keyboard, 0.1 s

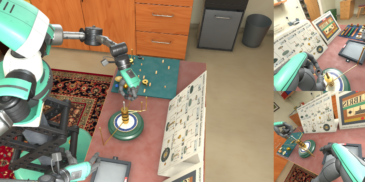R -233 946 519, -15 48 87, 96 27 1, 96, tips 15 -12 123, 21 106 124, 4 106 125, -13 107 122, -28 104 102. L -65 919 781, -21 94 -25, -76 0 65, 9, tips 18 -29 106, 18 -62 108, 6 -44 67, -10 -42 60, -22 -40 54. Base. Camera 1869, -2 74 67, 100 2 0

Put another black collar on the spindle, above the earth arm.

L> a3 f1 s5 x2
